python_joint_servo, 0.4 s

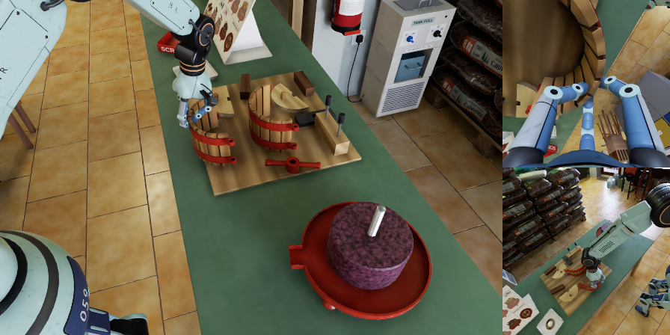R joints -44 50 83 4 48 -130, 369 417 864, -15 3 -99, -97 16 16, 18, tips 0 -4 144, 19 15 149, -18 14 149. Torso joints 303. Base. Camera 322 -356 1491, 17 65 -74, 96 -29 -3
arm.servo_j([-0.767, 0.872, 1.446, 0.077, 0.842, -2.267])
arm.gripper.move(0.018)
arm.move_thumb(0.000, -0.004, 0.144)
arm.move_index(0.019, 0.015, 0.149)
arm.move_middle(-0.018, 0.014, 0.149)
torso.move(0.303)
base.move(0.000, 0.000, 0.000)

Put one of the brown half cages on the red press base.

arm.servo_j([-0.773, 0.776, 1.457, 0.073, 0.926, -2.253])
arm.gripper.move(0.003)
arm.move_thumb(0.000, 0.016, 0.131)
arm.move_index(0.005, -0.007, 0.139)
arm.move_middle(-0.007, -0.009, 0.139)
base.move(0.000, 0.000, 0.001)
